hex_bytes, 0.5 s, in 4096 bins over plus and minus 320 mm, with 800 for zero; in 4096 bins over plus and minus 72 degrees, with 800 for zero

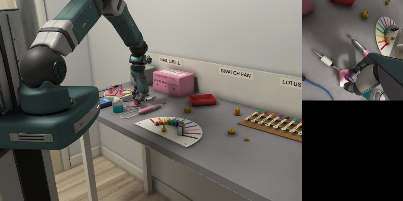R -92 446 1271, -43 84 32, 44 51 -74, 10, tips 15 29 125, 15 64 125, 6 43 74. Base. Camera 1273, -2 34 94, 100 5 0

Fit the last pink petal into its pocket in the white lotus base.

7FE7FF809800800800F9C7FF82A7F88057D77FE800800800800800800
